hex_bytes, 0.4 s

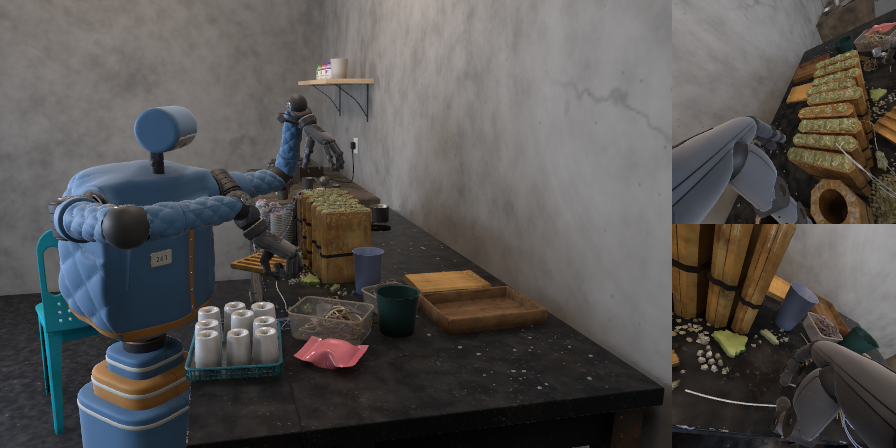R -137 467 1409, -2 100 8, 99 4 -14, 6, tips 17 31 108, 25 62 109, 6 44 75, -13 40 67. L -53 241 1898, 0 100 0, -84 0 55, 96, tips 17 13 122, 29 -106 123, 6 -107 125, -18 -107 121. Camera 1360, 0 22 97, 100 0 0

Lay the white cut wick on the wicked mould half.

83F7EB8EE7F081E7FEF12800800800800800800800800800800800800800800800800800800000800800800800800800800800800800800800
